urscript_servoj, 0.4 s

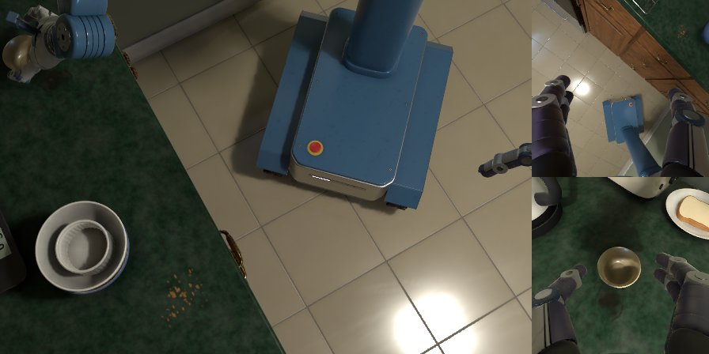R joints 151 59 103 68 80 31, 444 -641 82, -9 -74 -67, -99 2 11, 93, tips 0 -56 146, 12 54 147, -12 55 147. L joints 172 7 94 9 -58 76, 570 212 341, 34 -24 -91, -18 -97 19, 126, tips 0 75 145, 12 -74 147, -12 -74 147. Torso joints 739. Camera 850 -66 1068, -28 -8 -96, -27 96 0
servoj([2.6373, 1.0322, 1.7898, 1.1947, 1.3885, 0.5350]) # right
rq_move(67) # right
set_thumb([0.000, -0.056, 0.146]) # right
set_index([0.012, 0.054, 0.147]) # right
set_middle([-0.012, 0.055, 0.147]) # right
servoj([2.9971, 0.1299, 1.6343, 0.1516, -1.0043, 1.3245]) # left
rq_move(0) # left
set_thumb([0.000, 0.075, 0.145]) # left
set_index([0.012, -0.074, 0.147]) # left
set_middle([-0.012, -0.074, 0.147]) # left
set_torso([0.739])

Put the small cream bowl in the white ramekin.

servoj([2.5774, 1.0714, 1.7476, 1.1430, 1.3324, 0.5473]) # right
rq_move(68) # right
set_middle([-0.012, 0.054, 0.147]) # right
servoj([2.9986, 0.1308, 1.6358, 0.1508, -1.0039, 1.3246]) # left
